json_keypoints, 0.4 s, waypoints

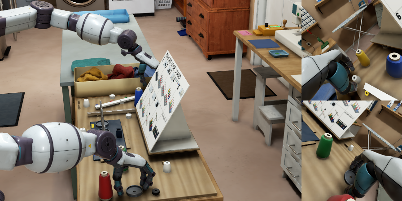R 688 -398 35, 1 1 -100, 94 35 2, 70, tips 21 13 153, 34 103 155, 9 103 155. L 879 418 78, 0 0 -100, -95 30 0, 39, tips 21 -28 153, 33 -88 155, 9 -88 154. Base. Camera 563 -1747 971, 13 90 -41, 99 -15 -2
{"right": {"points": [686.2, -398.9, 155.3, 645.9, -413.5, 34.6, 730.1, -382.5, 36.1], "thumb": [21.3, 13.0, 153.3], "index": [33.7, 103.3, 154.6], "middle": [9.2, 103.0, 154.6]}, "left": {"points": [878.1, 417.9, 198.5, 850.3, 426.4, 78.4, 906.8, 408.8, 78.6], "thumb": [20.8, -28.2, 153.0], "index": [33.3, -88.1, 154.5], "middle": [8.9, -87.5, 154.5]}, "base": [0.0, 0.0, 0.000]}

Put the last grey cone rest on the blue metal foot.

{"right": {"points": [686.0, -398.5, 145.1, 645.8, -413.0, 24.3, 730.0, -382.1, 25.9], "thumb": [21.3, 13.1, 153.4], "index": [33.8, 103.4, 155.1], "middle": [9.2, 103.2, 154.6]}, "left": {"points": [878.2, 417.7, 198.3, 850.3, 426.3, 78.1, 906.9, 408.7, 78.4], "thumb": [20.9, -28.1, 153.0], "index": [33.3, -87.5, 154.4]}, "base": [0.0, -0.1, 0.000]}
